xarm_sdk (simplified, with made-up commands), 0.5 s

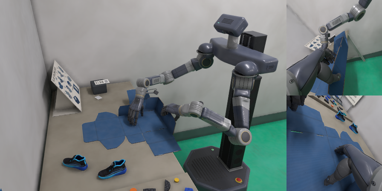R 633 -24 -5, 3 3 -100, 64 77 4, 96, tips 15 -13 123, 21 106 124, 4 107 125, -13 107 121, -28 104 102. L 473 112 62, 17 -38 -91, -38 83 -42, 46, tips 16 -17 124, 21 -78 125, 4 -78 125, -12 -78 122, -27 -80 109. Base. Camera 943 1203 816, -24 -86 -46, -96 28 -2
right.set_servo_cartesian([632.8, -23.9, -5.2, 177.8, 0.1, 140.3])
right.set_gripper_position(850)
right.move_thumb(14.9, -12.9, 122.6)
right.move_index(21.1, 105.5, 124.1)
right.move_middle(4.3, 106.8, 125.4)
right.move_ring(-12.5, 106.6, 121.4)
right.move_little(-28.1, 104.0, 102.4)
left.set_servo_cartesian([473.0, 112.0, 62.2, -155.5, -0.5, -155.5])
left.set_gripper_position(408)
left.move_thumb(15.9, -16.6, 124.2)
left.move_index(20.9, -77.8, 125.4)
left.move_middle(4.0, -77.8, 125.1)
left.move_ring(-12.4, -78.0, 121.7)
left.move_little(-27.3, -80.1, 109.0)
base.move(0.0, 0.0, 0.0)

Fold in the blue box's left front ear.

right.set_servo_cartesian([631.7, -25.0, -14.9, 177.9, -0.2, 140.2])
right.set_gripper_position(789)
right.move_thumb(17.8, -7.8, 123.5)
right.move_index(21.1, 105.7, 124.0)
right.move_middle(4.0, 106.2, 125.3)
right.move_ring(-12.5, 106.4, 121.1)
right.move_little(-27.9, 103.6, 102.7)
left.set_servo_cartesian([514.4, 128.2, 42.9, -163.2, 0.0, -155.9])
left.set_gripper_position(420)
left.move_thumb(13.8, -15.5, 124.3)
left.move_index(20.9, -77.3, 125.5)
left.move_middle(4.0, -77.3, 125.1)
left.move_ring(-12.4, -77.8, 121.6)
left.move_little(-27.2, -80.1, 109.1)
